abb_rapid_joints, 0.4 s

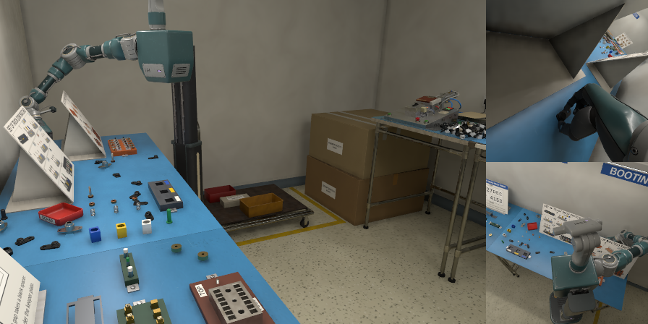R joints 73 72 -119 69 -31 57 55, 406 -428 920, 5 0 -100, 4 100 0, 13, tips 15 27 124, 16 66 125, 6 44 74, -10 41 66, -21 39 59. Torso joints 880. Base. Camera 1220 1298 1389, -77 -56 -30, -58 81 1
MoveAbsJ [73.3,71.9,-119.1,69.4,-30.7,56.6,55.2], vmax, fine, tool0;
g_MoveTo 12.7;
Set_thumb [14.8,27.0,124.0];
Set_index [15.5,65.8,125.2];
Set_middle [6.4,43.6,74.1];
Set_ring [-9.9,40.6,65.8];
Set_little [-21.0,39.0,59.5];
Set_torso [880.0];
Set_base [0.0,0.0,0.0];

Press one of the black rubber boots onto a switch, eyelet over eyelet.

MoveAbsJ [72.9,71.6,-119.0,68.9,-30.4,56.6,54.9], vmax, fine, tool0;
g_MoveTo 13.0;
Set_thumb [15.0,26.5,124.2];
Set_index [15.4,66.1,125.2];
Set_middle [6.3,43.6,74.1];
Set_ring [-10.0,40.7,65.0];
Set_little [-21.5,39.7,59.9];
Set_base [-0.1,0.2,0.0];
